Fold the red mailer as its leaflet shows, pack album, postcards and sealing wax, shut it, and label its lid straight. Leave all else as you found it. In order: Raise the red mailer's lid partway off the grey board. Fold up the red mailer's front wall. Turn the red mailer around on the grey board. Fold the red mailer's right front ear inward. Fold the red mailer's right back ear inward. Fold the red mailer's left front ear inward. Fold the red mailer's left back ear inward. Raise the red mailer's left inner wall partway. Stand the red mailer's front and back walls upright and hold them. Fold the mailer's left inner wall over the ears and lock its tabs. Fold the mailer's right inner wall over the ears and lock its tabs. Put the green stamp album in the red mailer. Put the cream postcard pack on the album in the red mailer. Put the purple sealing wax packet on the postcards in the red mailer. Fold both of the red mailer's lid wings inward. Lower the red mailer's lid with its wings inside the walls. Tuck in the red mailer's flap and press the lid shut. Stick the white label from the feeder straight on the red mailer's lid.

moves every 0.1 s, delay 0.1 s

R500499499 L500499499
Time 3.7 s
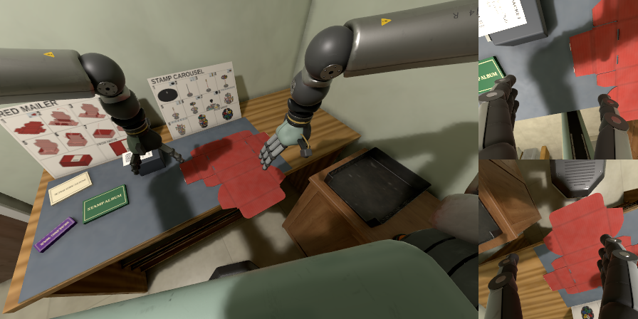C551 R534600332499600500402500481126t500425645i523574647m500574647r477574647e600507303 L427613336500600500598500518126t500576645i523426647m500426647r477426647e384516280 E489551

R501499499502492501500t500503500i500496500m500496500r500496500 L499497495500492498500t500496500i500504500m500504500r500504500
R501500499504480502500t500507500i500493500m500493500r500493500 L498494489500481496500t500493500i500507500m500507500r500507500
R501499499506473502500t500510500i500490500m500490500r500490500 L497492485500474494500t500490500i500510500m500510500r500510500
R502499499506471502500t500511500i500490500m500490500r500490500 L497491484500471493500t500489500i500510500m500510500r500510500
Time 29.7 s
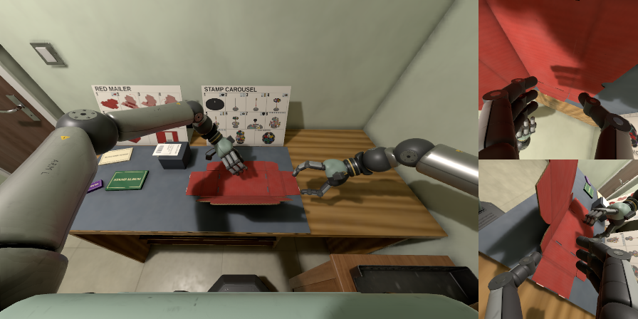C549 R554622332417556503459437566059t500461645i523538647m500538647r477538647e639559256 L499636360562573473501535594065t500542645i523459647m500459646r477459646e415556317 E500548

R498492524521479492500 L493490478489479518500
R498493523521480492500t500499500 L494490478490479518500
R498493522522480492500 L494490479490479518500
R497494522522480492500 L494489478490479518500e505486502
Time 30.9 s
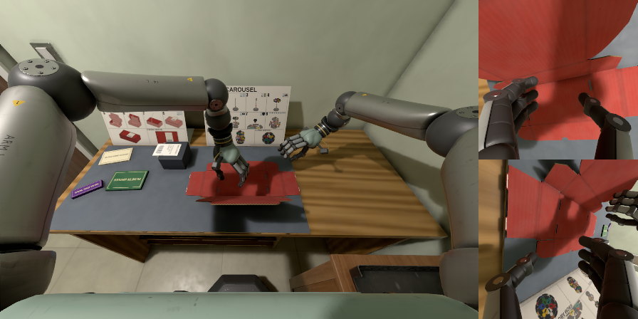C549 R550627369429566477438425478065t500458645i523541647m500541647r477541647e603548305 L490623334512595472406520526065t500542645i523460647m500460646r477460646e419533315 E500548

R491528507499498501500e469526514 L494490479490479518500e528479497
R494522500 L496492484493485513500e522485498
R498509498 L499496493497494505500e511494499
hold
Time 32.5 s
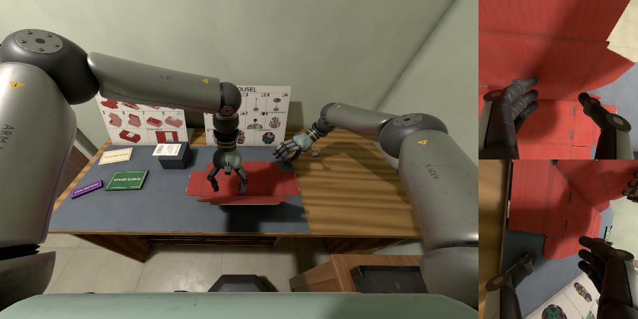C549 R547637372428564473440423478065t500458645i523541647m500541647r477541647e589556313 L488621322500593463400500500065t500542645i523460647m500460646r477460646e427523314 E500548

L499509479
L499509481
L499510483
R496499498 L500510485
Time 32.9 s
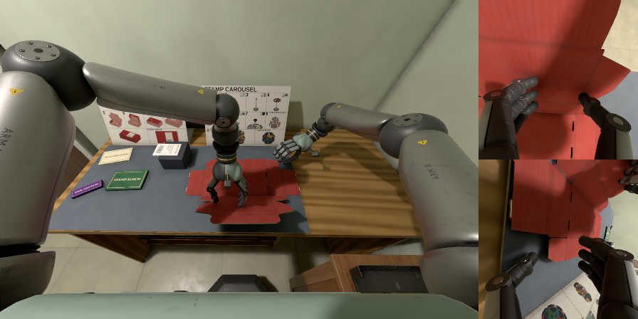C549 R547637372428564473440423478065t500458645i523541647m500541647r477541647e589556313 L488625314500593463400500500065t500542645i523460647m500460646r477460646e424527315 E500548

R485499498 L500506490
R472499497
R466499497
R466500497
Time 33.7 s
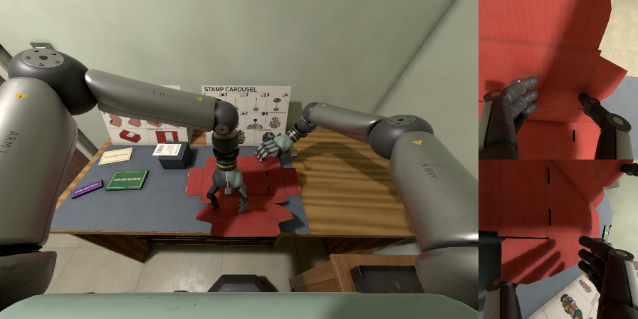C549 R524637371428564473440423478065t500458645i523541647m500541647r477541647e585558314 L489628310500593462400500499065t500542645i523460647m500460646r477460646e423529315 E500548

R480499497500499500500 L499493507
L499488514
R500499499 L499486520e509488498
L500487524
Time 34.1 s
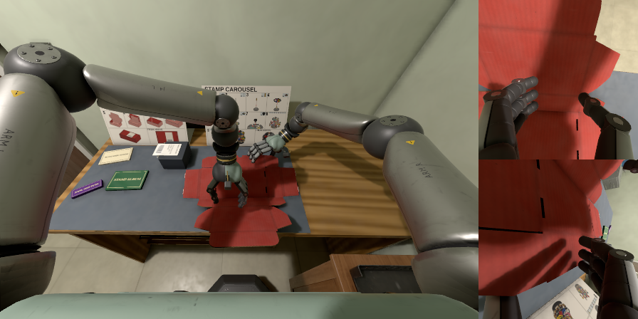C549 R518637371429564472440423478065t500458645i523541647m500541647r477541647e582559315 L488625315500593462400500499065t500542645i523460647m500460646r477460646e424528315 E500548

L500489526
L501493526502500500500
L503506525509500500500
L506519523516500500500
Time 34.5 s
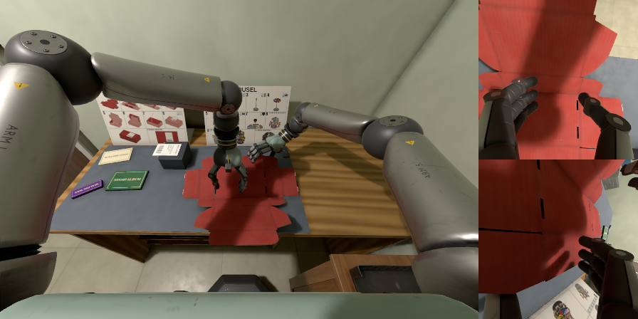C549 R518637371428564472440423478065t500458645i523541647m500541647r477541647e582559315 L489621327500594465400500499065t500542645i523460647m500460646r477460646e428524314 E500548

L507525521519500500500
L508526521519500500500
L507529518517500500500e510510504
L505531513513500500500
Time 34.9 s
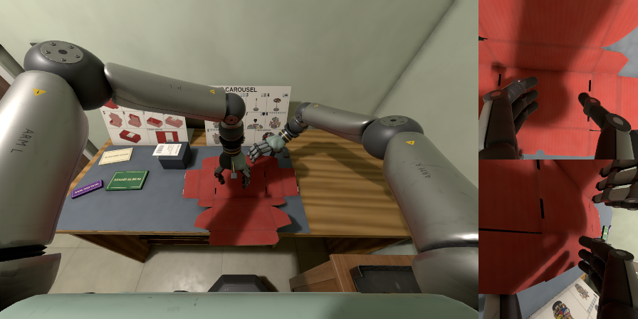C549 R518637371428564472440423477065t500458645i523541647m500541647r477541647e582559315 L492633338500600491400500499065t500542645i523460647m500460646r477460646e430527316 E500548

L502531507507500500500
L499530502503500500500
L499523499
L498516498
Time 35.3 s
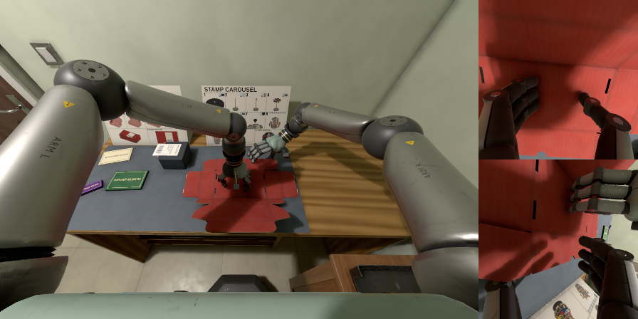C549 R518638371428564472440423478067t500456645i523541647m500541647r477541647e582559315 L494645341501600500400501499065t500542645i523460647m500460646r477461645e433534318 E500548

L497513498r500498502
Rt500503500
Rt500504500
Rt500505500 Lm500501501
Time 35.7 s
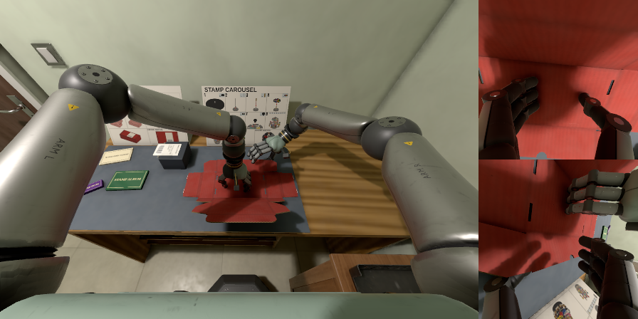C549 R517638371428564472440423478069t500454645i523541647m500541647r477541647e581560316 L494647342501600501400501499065t500542645i523460646m500459646r477462646e433535319 E500548

Lr500497502
R498496500t500506500 Lt500499501i500501501
R495491500501501499500 L498511497499500502500r500496501
R492486500t500507500 L498512497499500503500
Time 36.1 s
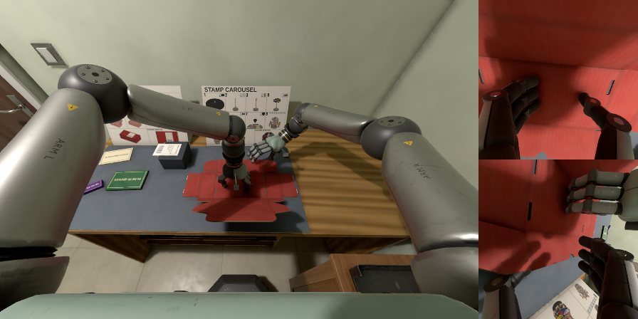C549 R517638371428564472440423478069t500454645i523541647m500541647r477541647e581560316 L494647342501600501400501499065t500542645i523460646m500460646r477462647e433535319 E500548

R494483496t500508500 Lt500498500r500495501
R497483492
R499485488t500508499 Lr500494501
R499489484 Lr500494501
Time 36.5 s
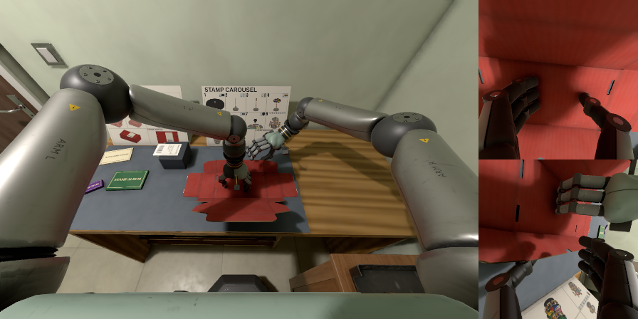C549 R516632370428564474440423477066t500457645i523541647m500541647r477541647e585557315 L494647342501600501400501499065t500543645i523460646m500460646r477462646e434536319 E500548

R500494481 Lt500497500r500493501
R500497482
R500499488
Lr500492501
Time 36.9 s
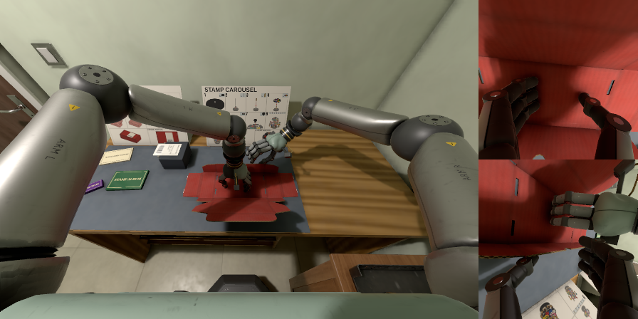C549 R516628363428564474440424477064t500459645i523541647m500541647r477541647e594556311 L494647342501600501400501499065t500542645i523460646m500460646r477462646e434536319 E500548

Rt500504500 Lm500501501
Li500501501
R500501497t500503500 Lt500497500r500491501
R499502492
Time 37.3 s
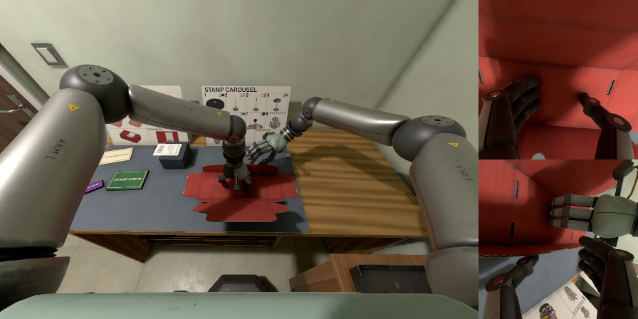C549 R516628363428565474440424477064t500459645i523541647m500541647r477541647e595556311 L494647342501600500400501499065t500542645i523460646m500460646r477462646e434536319 E500548

R499504486499501500500
R500506484t500502500 Lr500491501
R500507484 Lr500490501
R499509484t500501501 Lt500497501i500501502
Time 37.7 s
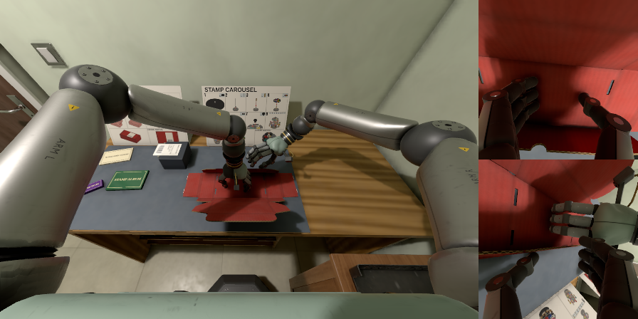C549 R516629359428565475440424477063t500459645i523541647m500541647r477541647e599557309 L494647342501600500400501499065t500542645i523460646m500459646r477461646e433536319 E500548

R499509486 Lm500502501
R499507491
R500504498t500500501 Lt500497500i500501501
R500500509t500499500 Li500501501
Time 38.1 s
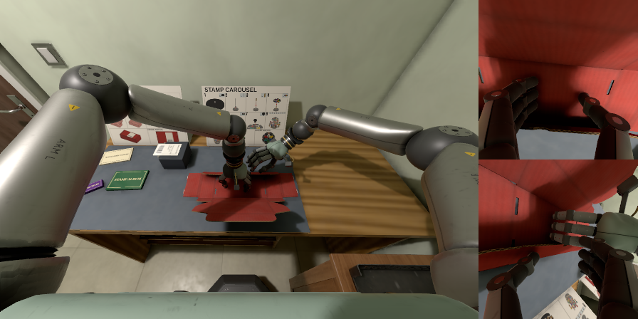C549 R515631355428565475440424477063t500460645i523541647m500541647r477541647e602559307 L494647342501600500400501499064t500542645i523460647m500460647r477458647e433536319 E500548

R501497521t500498500 Lr500494500
R508501530t500497500 Lr500495500
R517504533t500496500 Lt500496500r500496500
R527501529 Lr500499500
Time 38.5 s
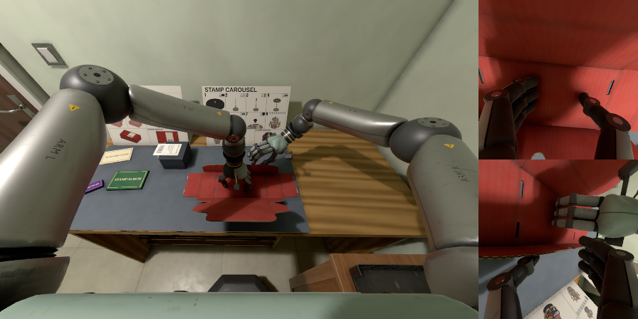C549 R518631365428564474440423478064t500459645i523541647m500541647r477541647e594557311 L494647342501600500400501499064t500542645i523460647m500460647r477455647e434536319 E500548

R535496522 Li500502500m500502500
R540491516t500499500 Lt500492499i500504500m500504500r500503500
R538487510502500498500 Lt500489499i500506500m500506500r500505500
R527481499510499494500 Lr500505500
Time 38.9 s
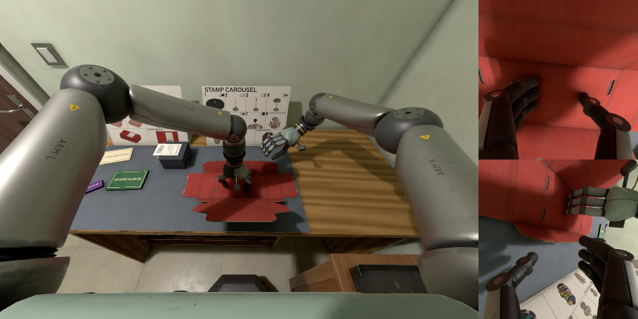C549 R534628374428564474440424478066t500457645i523541647m500541647r477541647e585554315 L494647342501600500400501499063t500541645i523461646m500461646r477456646e434536319 E500548

R514476488518498491500 Lt500492499i500504500m500504500r500505500
R504472481523497489500 Lt500495500i500502500m500502500r500504500
R499471480525497488500e551492464 Lt500499500i500501500m500501500r500503500
R497480487516498492500e527498479 Lt500500501
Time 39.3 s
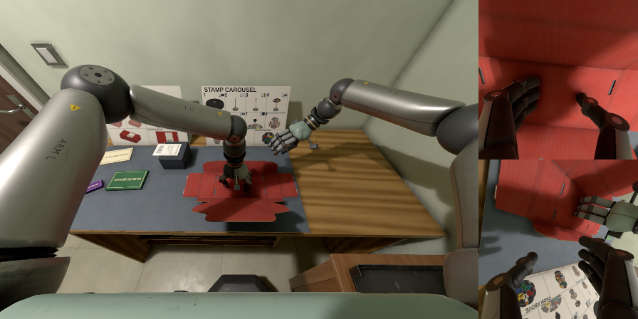C549 R539618370438579493431442457066t500457645i523541647m500541647r477541647e605545304 L494647342501600500400501499058t500538644i523462646m500462646r477457646e434536319 E500548

R498493496506499496500e505500495 Lt500501501i500499501m500499501
Re497502502 Lr500502501
hold
Lt500502501
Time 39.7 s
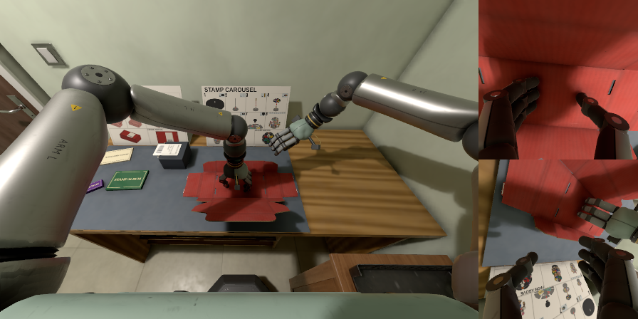C549 R540615368443582501428451450066t500457645i523541647m500541647r477541647e612545299 L494647342500600500400500499058t500538645i523462646m500461646r477457646e434536319 E500548

hold
Lt500503500r500502500
hold
R498500501
Li500499501
hold
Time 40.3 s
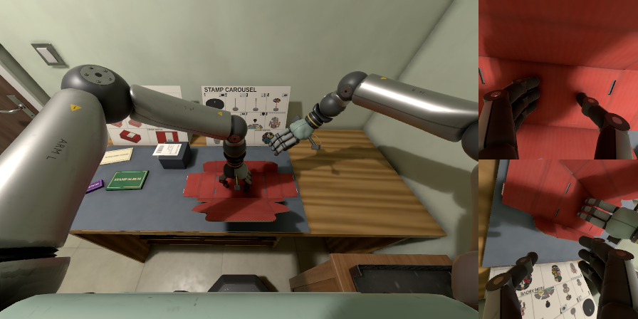C549 R539615368443582500429451450066t500457645i523541647m500541647r477541647e612545299 L494647342501600500400501499059t500538644i523462646m500462646r477457646e434536319 E500548

R499500500
hold
R502497497501497499500 L495502497t500494500i500505500m500504500r500504500
R510492490504493497500 L495481497t500484498i500510500m500509500r500509500
R517488484507489496500 L497459497t500474494i500516498m500516498r500514499e500472493
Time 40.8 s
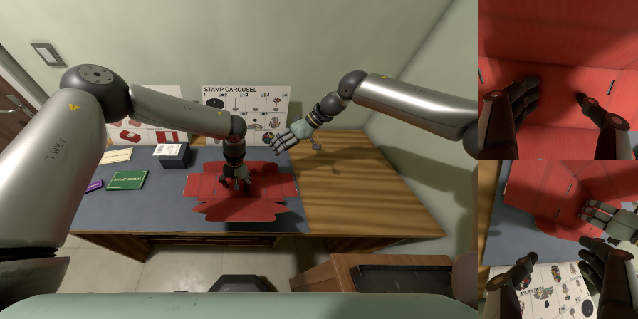C549 R540614368443582500429451449066t500457645i523541647m500541647r477541647e612545299 L494647342500600500400500499059t500538644i523461646m500461646r477458646e434535319 E500548

R520487479508487495500 L500447497t500472491i500517497m500517497r500517498e499465490
R522488478509487494500 L500449498500499501500t500504502i500499501m500499501r500500501
R521489479509487494500 L500458501500497501500t500509504i500497502m500497502r500498501
R521491481508486494500 L500471507500490500500i500498502m500498502r500499501
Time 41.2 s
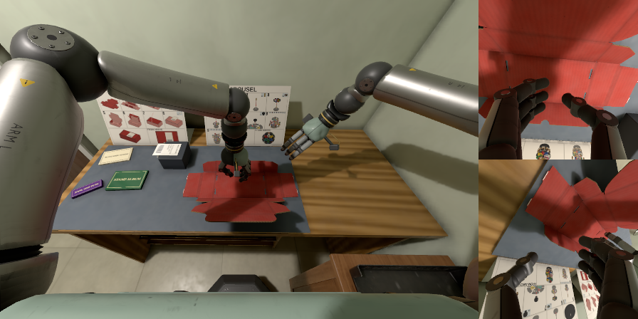C549 R550609359451587501438466429066t500457645i523541647m500541647r477541647e619540291 L493625342498600500400498498026t500518641i523475645m500474645r477470646e432522315 E500548

R521491482508486494500 L501485512500480500500t500505502r500504500
R521491481508486494500 L502495515500472500500m500503500
R521490479508486494500 L503500516500470500500t500501501r500504500
R521490479509487494500e512492480 L503501516500470499500t500494499i500503500m500503500e509509504
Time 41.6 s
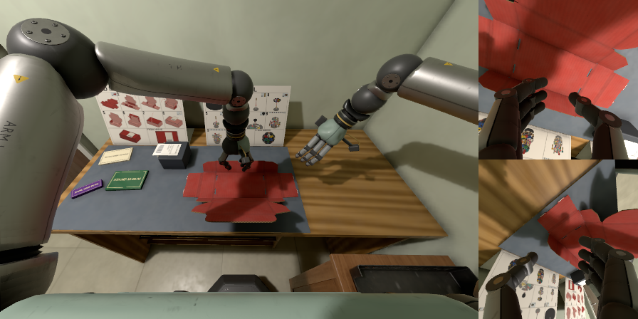C549 R560605350458591503453481414066t500457645i523541647m500541647r477541647e625536283 L495619347498600500406498466034t500526644i523475646m500474646r477472646e433521314 E500548

R521490480509487494500e512492479 L503503516501470499500t500484495i500508498m500508498r500507498e511509504
R521490479508486494500e510492479 L503503516501470500500t500501500i500499500m500499500r500502500e515505502
R521490479508486494500e510494478 L502503517500470500500m500498500e516505502
R519490482508487494500e510497479 L503502517501472500500i500496501m500496501e513509503
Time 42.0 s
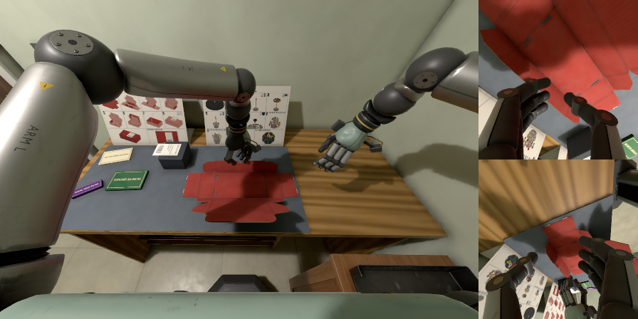C549 R570601342466594508471497404066t500457645i523541647m500541647r477541647e631533272 L496620355499600499432499427024t500520643i523478646m500478646r477476646e437524315 E500548

R511495489505492496500e505499489 L501502509501483500500e508508503
R502498496
hold
R499499499500500500500 L498499499500499500500
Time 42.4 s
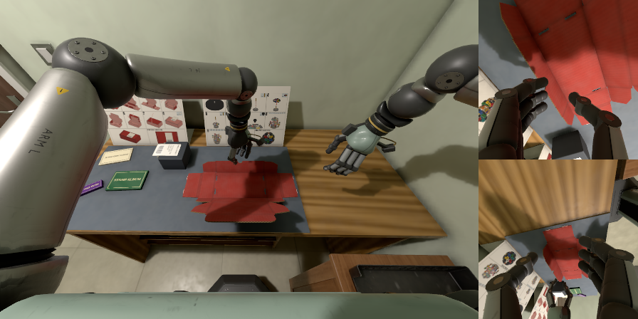C549 R575600338469594511480505402066t500457645i523541647m500541647r477541647e633533266 L497621359499600500448499414033t500526644i523475646m500475646r477475646e440526316 E500548

R506496493503496498500 L500500505500492500500
R513493486505492496500 L502502512501482499500
R518491481507489495500e508500478 L503503515501475499500
R519490480508487495500 L503502515500473499500
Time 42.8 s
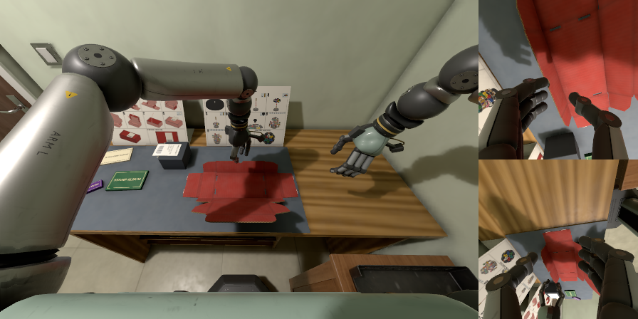C549 R579598334472595513488510401066t500457645i523541647m500541647r477541647e635534262 L498622363500600500465500406033t500526644i523475646m500475646r477475646e442528317 E500548

R513492486506491496500 L501501510500480500500
L499500504501492500500
hold
L498500499
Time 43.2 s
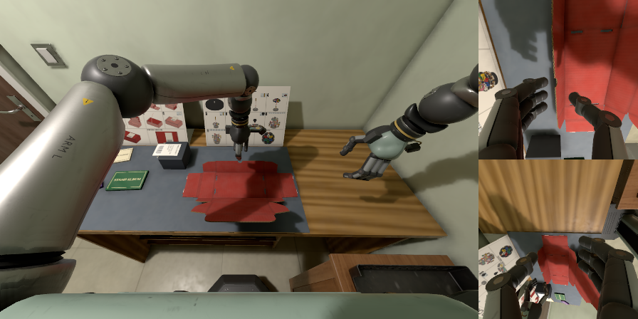C549 R584596330475595517499518402066t500457645i523541647m500541647r477541647e638536254 L498622367500600500488500401033t500526644i523475646m500475646r477475646e445532318 E500548

hold
hold
R500499497
R500498497 L499498498
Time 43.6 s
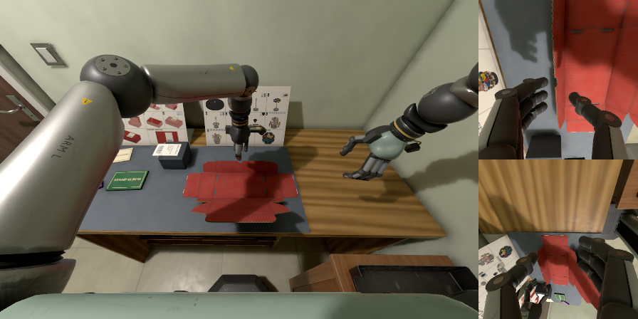C549 R584596330475595517499517402066t500457645i523541647m500541647r477541647e638536254 L499622367500600500487500401033t500526644i523475646m500475646r477475646e445532317 E500548

hold
hold
hold
L499511500
L499522500
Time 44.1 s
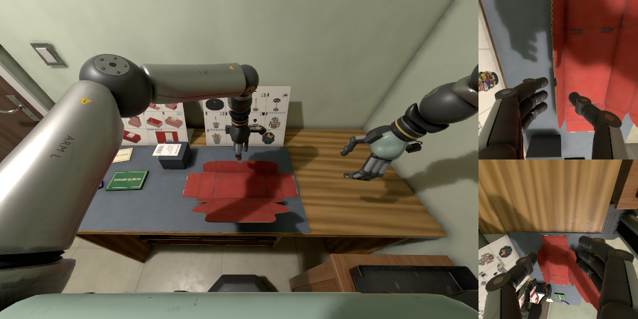C549 R584595330475595517499517402066t500457645i523541647m500541647r477541647e638536254 L499622367500600500487500401033t500526644i523475646m500475646r477475646e445532317 E500548

L499527499
L499526500
L499526500e507515502
L499524499
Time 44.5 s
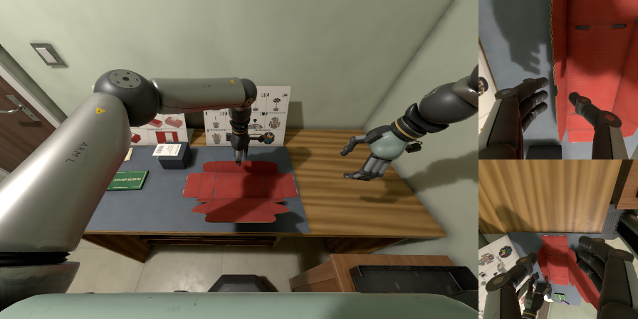C549 R584595330475595517499517402066t500457645i523541647m500541647r477541647e638536254 L499633367500600500487500401033t500526644i523475646m500475646r477475646e446538319 E500548

L499514499
hold
hold
L498499498
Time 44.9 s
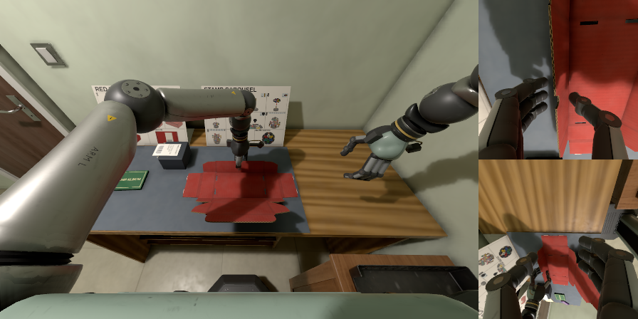C549 R584595330475595517499517402066t500457645i523541647m500541647r477541647e638536254 L499640367500600500487500401033t500526644i523475646m500475646r477475646e447542319 E500548

Lt500499500i500501500m500501500r500501500
Lt500496500i500505500m500505500r500504500
hold
Lt500496500i500505500m500505500r500504500
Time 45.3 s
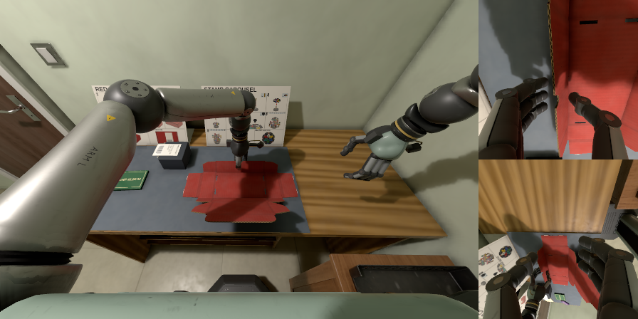C549 R584595330475595517499517402066t500457645i523541647m500541647r477541647e638536254 L498640367500600500487500401031t500525644i523476646m500476646r477476646e446542319 E500548

Lt500496500i500505500m500505500r500504500
Lt500496500i500505500m500505500r500504500
Lt500496500i500505500m500505500r500504500
Lt500496500i500505500m500505500r500504500
